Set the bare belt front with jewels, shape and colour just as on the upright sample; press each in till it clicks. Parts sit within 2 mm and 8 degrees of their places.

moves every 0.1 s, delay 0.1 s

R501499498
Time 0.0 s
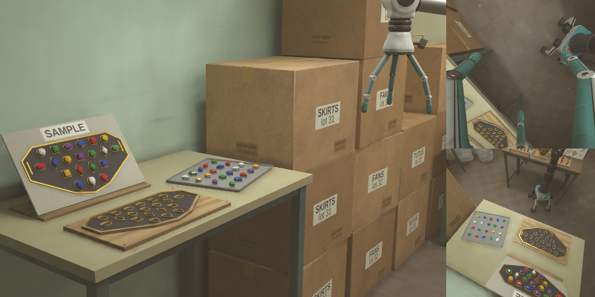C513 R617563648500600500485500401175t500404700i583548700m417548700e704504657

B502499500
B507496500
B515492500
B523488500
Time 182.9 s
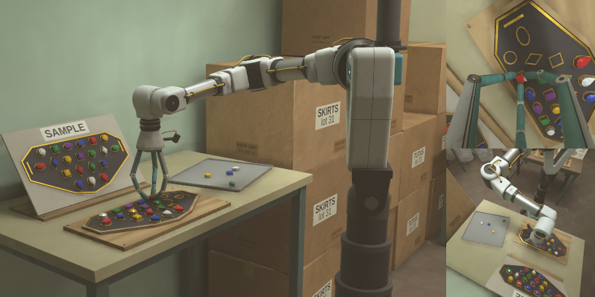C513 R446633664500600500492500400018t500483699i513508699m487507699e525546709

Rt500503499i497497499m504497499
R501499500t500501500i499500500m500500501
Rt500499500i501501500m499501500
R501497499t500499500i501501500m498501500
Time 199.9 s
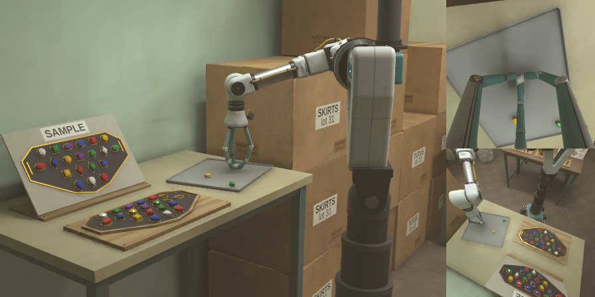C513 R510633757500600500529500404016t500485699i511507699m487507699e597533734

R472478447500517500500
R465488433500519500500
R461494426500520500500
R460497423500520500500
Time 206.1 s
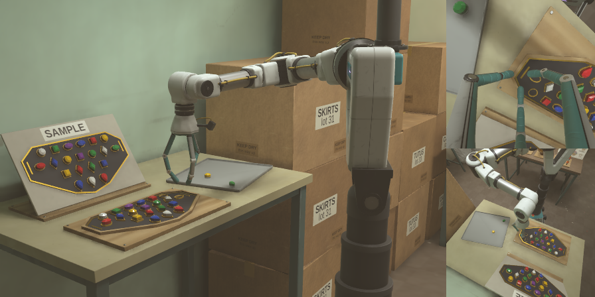C513 R471625685499600500446500416033t500477699i520512699m479512700e551545726

R524498578501491500500
R525499577501491500500
R525498577501491500500
R523500573501491500500
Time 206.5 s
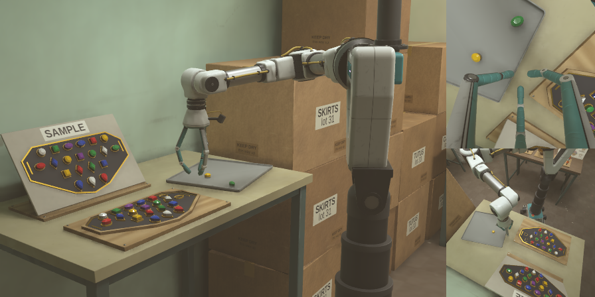C513 R479625711500600500456500410033t500477699i520512699m480512700e566541731

R521504566500491500500
R517510551500491500500
R512516536501493500500
R507516521501495500500
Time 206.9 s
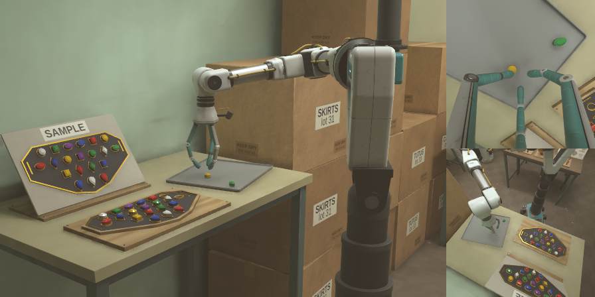C513 R485627732500600499465499406033t500477699i520512699m480512700e576539733

R504511510501497500500
hold
hold
hold
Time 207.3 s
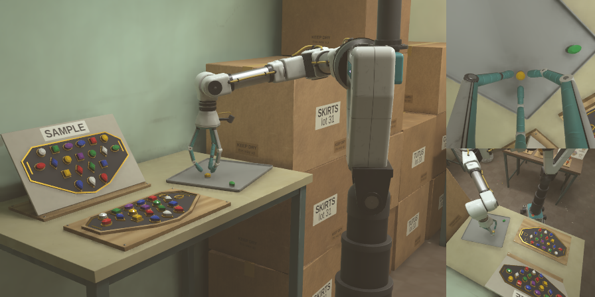C513 R486631736500600500468500405033t500477699i520512699m480512700e577540733

hold
R501504498500502500500
R501510498500503500500
R501513498500503500500
R501512499
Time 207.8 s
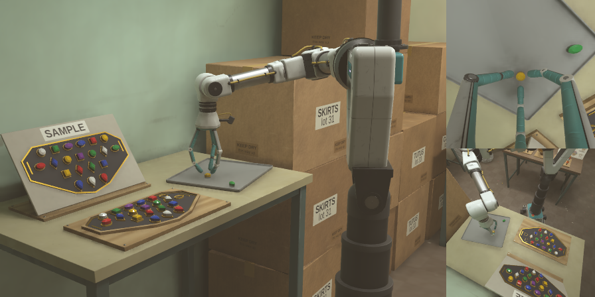C513 R486632736500600500467500406033t500477699i520512699m480512700e577540733

R500508499
hold
hold
hold
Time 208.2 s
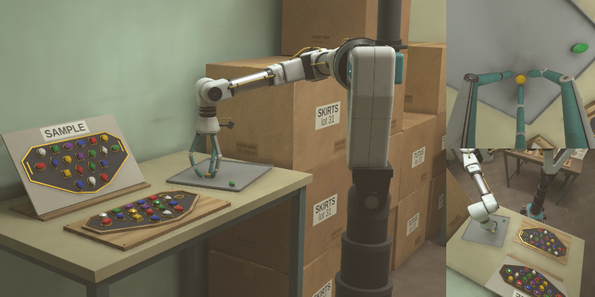C513 R486636736500600500466500406033t500477699i520512699m480512700e576541733

hold
Rt500502500i498499500m503498499
Rt500508500i493496500m508495499
Rt500511500i490494500m511494500
Rt500501500i498499500m502499500
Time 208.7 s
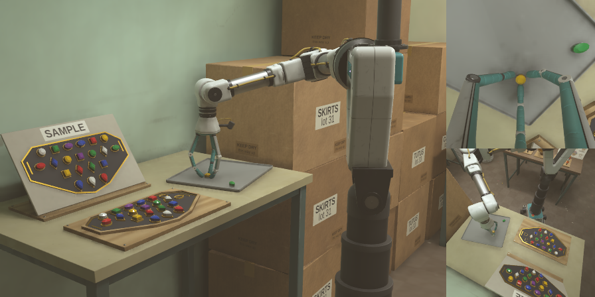C513 R486636736500600500466500406022t500483699i516509699m485509699e576541733

Rt500504498i493496497m507496497
Rt500505497i492495496m508496496
Rt500507498m508496497
Ri492496498
Rt500505499m507496498
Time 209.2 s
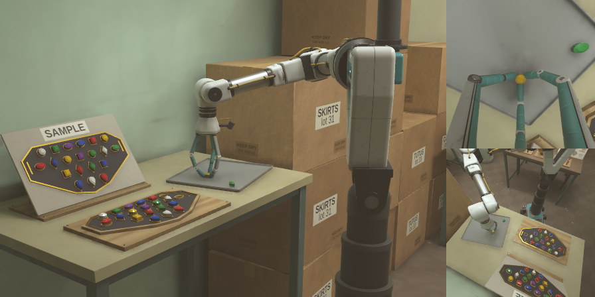C513 R486636736500600500466500406017t500485698i513508699m487507699e576541733

hold
Ri492495497
hold
hold
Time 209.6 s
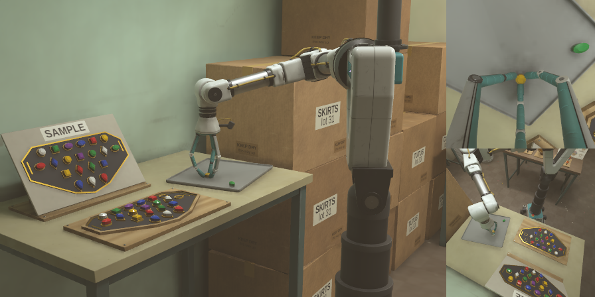C513 R486636736500600500466500406017t500485699i513508699m487507699e576541733

R501486498
R500475496
R494467485500498500500
R487469471500497500500e489493499
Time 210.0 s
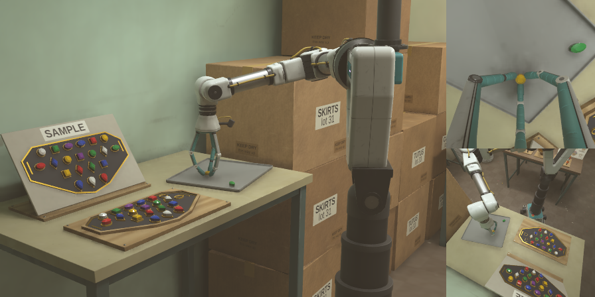C513 R486633735500600500466500406017t500485699i513508699m487507699e577540733

R478477454500495500500e476500496
R471486442501495500500e468502494
R467493434500494500500e460507491
R466496431500495500500
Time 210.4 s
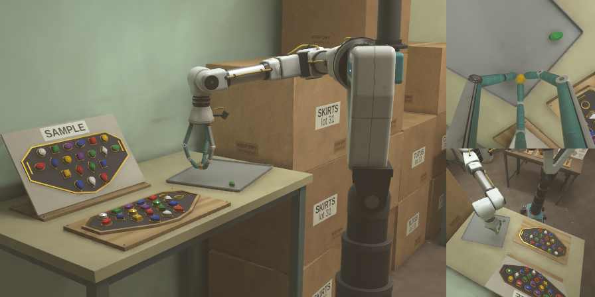C513 R480625723500600500470500405017t500485699i513508699m487507699e571540732

R465497430500495500500
R466498430500495500500
R465498430500494500500
R466500431500494500500
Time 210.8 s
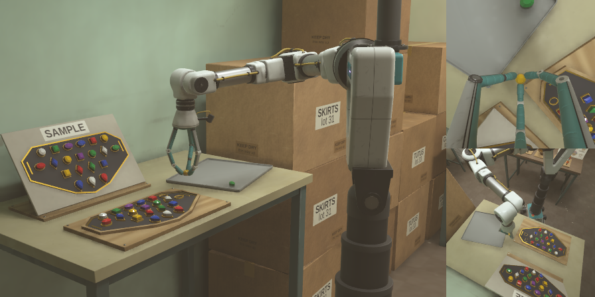C513 R468625701500600500475500403017t500485699i513508699m487507699e556543728

R469503437500495500500
R474507445500495501500
R482513460500496501500e473508482
R489516474500496501500
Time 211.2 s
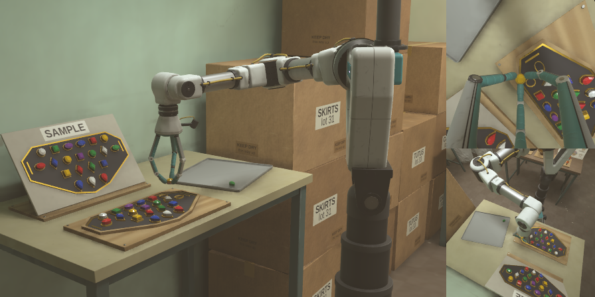C513 R457626680500600500481500402017t500485699i513508699m487507699e540547720

R495513486
hold
R500502497
hold
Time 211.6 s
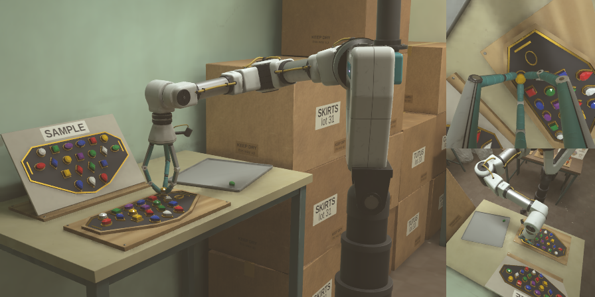C513 R454630674500600500485500401017t500485699i513508699m487507699e535548717

hold
hold
R501502499
R501505499
R501507499
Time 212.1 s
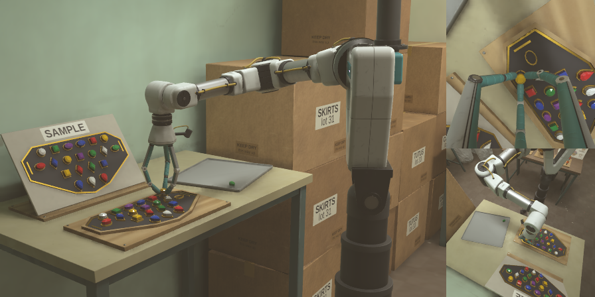C513 R454631674499600500485500401017t500485699i513508699m487507699e535549716

R501507499
hold
hold
hold
